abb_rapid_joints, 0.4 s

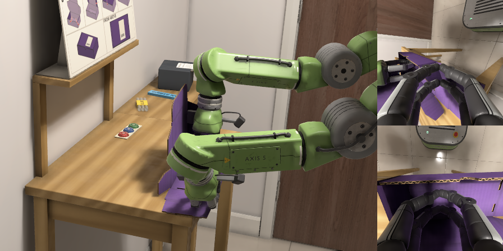R joints -20 -6 55 45 41 -114 -36, 489 -30 835, 0 5 -100, -7 100 5, 0, tips 18 -6 144, 18 3 144, -18 5 145, -18 -5 144. L joints 21 -17 57 45 90 -126 -58, 438 145 848, 1 -75 -67, -9 66 -74, 0, tips 18 5 147, 18 -7 147, -18 -6 146, -18 7 146. Torso joints 762. Base. Camera 188 1383 1498, 22 -90 -36, -96 -26 6
T_ROB_R: MoveAbsJ [-20.5,-6.2,55.4,45.0,40.7,-114.3,-35.7], vmax, fine, tool0;
T_ROB_R: g_MoveTo 0.0;
T_ROB_R: Set_thumb [18.4,-5.7,143.9];
T_ROB_R: Set_index [18.4,3.4,144.5];
T_ROB_R: Set_middle [-18.4,4.7,144.6];
T_ROB_R: Set_ring [-18.4,-4.6,144.3];
T_ROB_L: MoveAbsJ [20.5,-17.5,56.7,45.2,90.1,-126.2,-58.4], vmax, fine, tool0;
T_ROB_L: g_MoveTo 0.0;
T_ROB_L: Set_thumb [18.1,4.7,147.1];
T_ROB_L: Set_index [18.4,-7.4,147.0];
T_ROB_L: Set_middle [-18.4,-6.0,146.2];
T_ROB_L: Set_ring [-18.4,6.6,146.4];
Set_torso [762.2];
Set_base [0.0,0.0,0.0];

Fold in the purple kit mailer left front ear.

T_ROB_R: MoveAbsJ [-20.5,-5.8,53.4,44.7,39.6,-111.9,-36.7], vmax, fine, tool0;
T_ROB_R: g_MoveTo 0.4;
T_ROB_R: Set_thumb [18.4,17.8,130.6];
T_ROB_R: Set_index [18.4,-31.5,120.3];
T_ROB_R: Set_middle [-18.4,-30.5,121.2];
T_ROB_R: Set_ring [-18.4,29.2,121.5];
T_ROB_L: MoveAbsJ [15.3,-11.0,51.9,44.4,85.4,-117.2,-61.2], vmax, fine, tool0;
T_ROB_L: Set_thumb [18.1,0.8,145.5];
T_ROB_L: Set_index [18.4,-0.6,144.2];
T_ROB_L: Set_middle [-18.4,-2.9,144.9];
T_ROB_L: Set_ring [-18.4,1.5,144.4];
Set_torso [761.0];
